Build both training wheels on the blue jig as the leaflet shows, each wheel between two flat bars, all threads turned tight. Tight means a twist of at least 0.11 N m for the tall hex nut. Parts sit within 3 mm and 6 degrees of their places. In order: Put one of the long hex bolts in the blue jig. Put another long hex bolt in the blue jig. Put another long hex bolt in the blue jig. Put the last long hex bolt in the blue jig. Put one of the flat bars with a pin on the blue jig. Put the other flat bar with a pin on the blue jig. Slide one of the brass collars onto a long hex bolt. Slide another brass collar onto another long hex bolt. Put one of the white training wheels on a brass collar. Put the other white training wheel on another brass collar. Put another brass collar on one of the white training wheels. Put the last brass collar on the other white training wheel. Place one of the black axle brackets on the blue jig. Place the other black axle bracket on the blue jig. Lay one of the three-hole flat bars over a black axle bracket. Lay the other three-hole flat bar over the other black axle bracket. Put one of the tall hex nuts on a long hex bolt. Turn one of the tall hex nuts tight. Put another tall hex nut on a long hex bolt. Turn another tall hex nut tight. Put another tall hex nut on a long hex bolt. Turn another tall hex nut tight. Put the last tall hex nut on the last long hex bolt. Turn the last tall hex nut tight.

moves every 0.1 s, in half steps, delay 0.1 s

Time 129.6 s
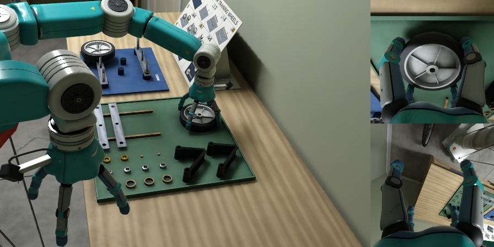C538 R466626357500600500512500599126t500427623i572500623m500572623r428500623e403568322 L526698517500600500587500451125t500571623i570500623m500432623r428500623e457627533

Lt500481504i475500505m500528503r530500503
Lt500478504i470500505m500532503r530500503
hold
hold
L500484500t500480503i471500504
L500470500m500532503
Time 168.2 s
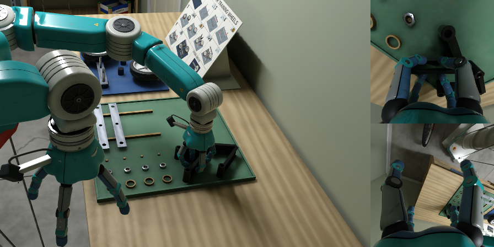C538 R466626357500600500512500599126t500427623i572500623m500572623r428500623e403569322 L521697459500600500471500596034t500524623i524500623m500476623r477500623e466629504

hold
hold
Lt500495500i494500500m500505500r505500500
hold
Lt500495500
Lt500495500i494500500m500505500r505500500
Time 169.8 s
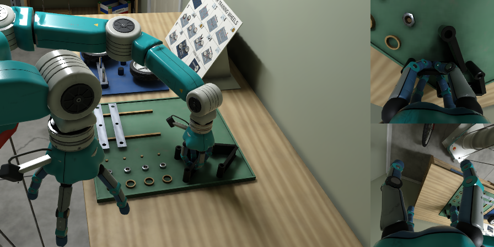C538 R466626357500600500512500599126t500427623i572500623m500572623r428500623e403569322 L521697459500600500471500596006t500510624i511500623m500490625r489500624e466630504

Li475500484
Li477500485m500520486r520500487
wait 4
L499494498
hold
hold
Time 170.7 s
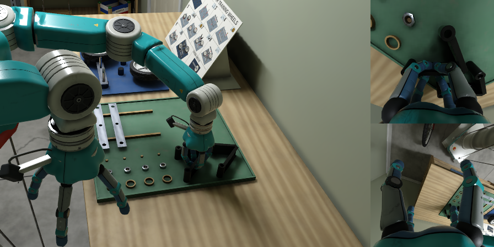C538 R466626357500600500512500599126t500427623i572500623m500572623r428500623e403569322 L521697459499600500471500596002t500507622i507500623m500492622r492500622e466630503

hold
L498482501
L498468501
L498460501
L497456500t500485490i476501484m501521485r521501486
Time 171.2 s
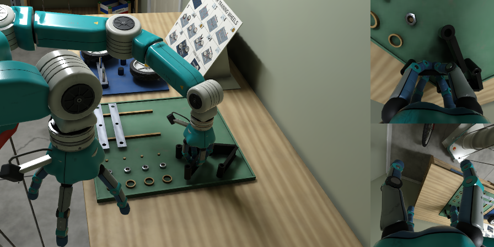C538 R466626357500600500512500599126t500427623i572500623m500572623r428500623e403569322 L521693459500600500471500596002t500508622i507500623m500492622r492500622e466628504

L498438501t500483488i474501480m501524482r523501483
L498424501t500481486i471501477m501526479r526501480
L494424509500506500500t500480486i470501476m501527478r527501479
L488434524502514499500i471501476m501527478r527501479
L478446551502530499500i471501476m501527478r527501479
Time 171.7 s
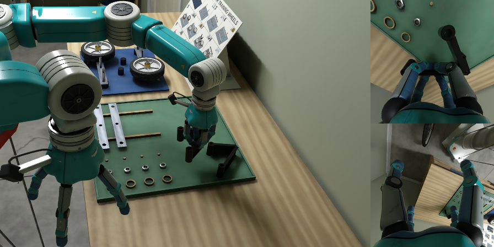C538 R466626356500600500512500599126t500427623i572500623m500572623r428500623e403569322 L521677460500600500474500597001t500507622i507500623m500492622r492500622e466620506

L467456577500544500500
L461466594500554500500
L457474600500558500500
L457480600501560502500i471501477m501527478r527501479
L458484601501562502500i471501477m501527478r527501479
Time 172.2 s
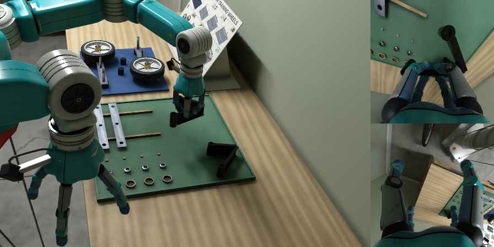C538 R466626357500600500512500599126t500427623i572500623m500572623r428500623e403569322 L512669482501600500519500598001t500507622i507500623m500492622r493500622e459613528

L457488602502562499500i471501477m501527478r527501479
L456492605502562499500i471501477m501527478r527501479
L457492602502560499500i471501477m501527478r527501479
L457494602500562500500i471501477m501527478r527501479
L457494602500562500500i471501477m501527478r527501479
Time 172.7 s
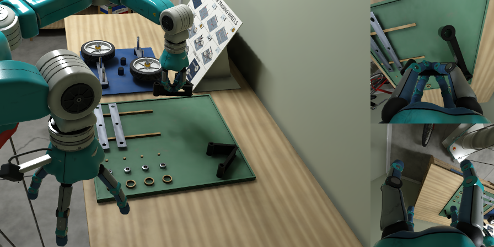C538 R466626357500600500512500599126t500427623i572500623m500572623r428500623e403569322 L501667510502600500569499573001t500507622i507500623m500492622r493500622e443611550

L457496602502562499500i471501477m502527478r527501479
L458494604502562499500t501481486i471501477m502527478r527501479
L458494604503562500500t501481486i471501477m502528478r527501479
L457494602502562499500t501481486i471501477m502528478r527501479
L457496602502562499500t501481486i471501477m502528478r527501479
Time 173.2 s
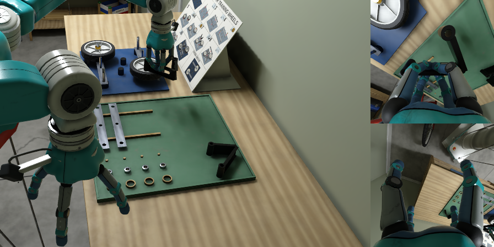C538 R466626357500600500512500599126t500427623i572500623m500572623r428500623e403569322 L490667538502600500597498524001t500507622i507500623m500492622r493500622e424608564

L457496602503562498500t501481486i471501477m502527478r527501479
L457494602503562498500t501481486i471501477m502527478r527501479
L457494602502562499500t501481486i471501477m502527478r527501479
L458494604502562499500t501481486i471501477m502528478r527501479
L458496604502562499500t501481486i471501477m502528478r526501479
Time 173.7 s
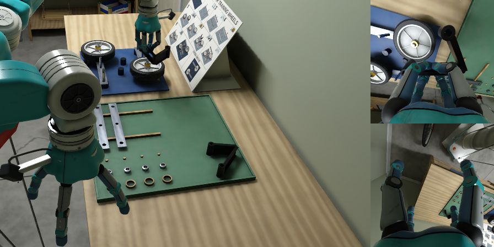C538 R466626357500600500512500599126t500427623i572500623m500572623r428500623e403569322 L479667565503600500595497468001t500507622i507500623m500492622r493500622e407603569

L457496602504562499500t501481486i471501476m502528477r526501479
L457494602503562498500t501481486i471501476m502528477r526501479
L457496602502562499500t501481486i471501476m502528477r526501479
L457496602502562499500t501481486i471501477m502528477r526501479
L458500601504562499500t501481486i471501477m502528477r526501479
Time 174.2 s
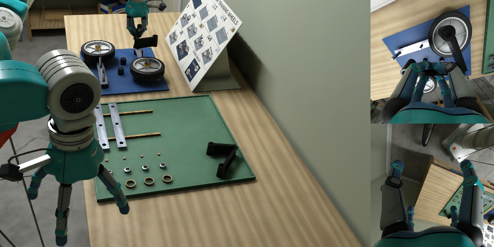C538 R466625357500600500512500599126t500427623i572500623m500572623r428500623e403569322 L468667593504600500563497422001t500507622i507500623m500492622r493500622e399601570

L463510588504554499500t501481486i471501477m502528477r526501479
L470522570503544500500i471501477m502528478r526502480
L482528543502528499500i471501477m502528478r526502480
L492530519502514499500t501481486i471502477m502528477r526502479
L495518504t501481486i471502477m502528477r526502479
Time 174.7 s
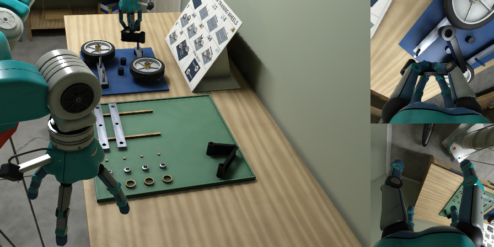C538 R466625357500600500512500599126t500427623i572500623m500572623r428500623e403569322 L461673611505600500529499404001t500507622i507500623m500492622r493500622e400603570

L497504500t501481486i471502476m502528477r526502479
Lt501481487i471502477m502528478r526502480
Lt501481487i471502477m502528478r526502480
Lt501481486i471502477m502528477r526502480
L499496498497500500500t501481486i471502477m503528477r526502480
Lt501481486i471502477m503528477r526502480
Lt501481486i471502477m503528477r526502480
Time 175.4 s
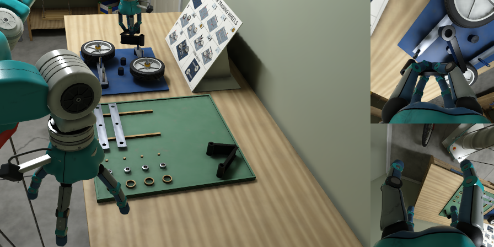C538 R466625357500600500512500599126t500427623i572500623m500572623r428500623e403569322 L461675611505600500528499404001t500507622i507500623m500492622r493500622e401603570

Lt501481486i471502477m503528477r526502480
Lt501481486i471502477m503528477r526502480
Lt501481486i471502477m503528477r526502480
Lt501481486i471502477m503528477r526502480
Lt501481486i471502477m503528477r526502480
Lt501481486i471502477m503528477r526502480
Lt501481486i471502477m503528477r526502480
Lt501481486i471502477m503528477r526502480
Lt501481486i471502477m503528477r526502480
Lt501481486i471502477m503528477r526502480
L500500500497500500500t501480486i471502477m503528477r526502480
L502508499491500502500t501480486i471502477m503528477r526502480
L502514499491500502500t501480486i471502477m503528477r526502480
L502512499496500501500t501481486i471502477m503528477r526502480
